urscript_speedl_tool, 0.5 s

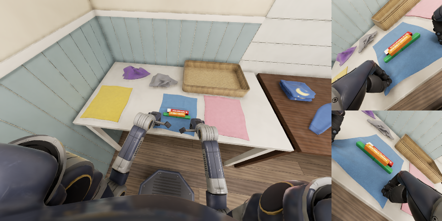R 166 647 302, -2 100 0, 6 0 100, 0, tips 14 46 124, 22 50 126, 5 50 125, -13 47 122, -28 50 110. L -50 631 333, 3 100 -5, -23 -4 -97, 0, tips 13 -47 123, 21 -49 125, 4 -50 125, -13 -47 122, -28 -49 109. Base. Head 8 55. Camera 662, 0 82 57, 100 0 0

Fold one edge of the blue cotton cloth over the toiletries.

speedl(in_tool([-0.001, 0.000, -0.024, 0.02, 0.01, -0.02]), a=5) # right
rq_move(255) # right
set_thumb([-0.005, -0.043, 0.023]) # right
set_index([0.004, 0.026, 0.012]) # right
set_middle([-0.002, 0.010, 0.008]) # right
set_ring([0.000, 0.003, 0.000]) # right
set_little([0.000, 0.000, 0.000]) # right
speedl(in_tool([0.000, 0.000, 0.000, 0.00, 0.00, 0.00]), a=5) # left
rq_move(254) # left
set_thumb([0.000, 0.000, 0.000]) # left
set_index([0.000, 0.000, 0.000]) # left
set_middle([0.000, 0.000, 0.000]) # left
set_ring([0.000, 0.000, 0.000]) # left
set_little([0.000, 0.000, 0.000]) # left
set_base([0.000, 0.000, 0.000])
set_head([0.00, 0.00])
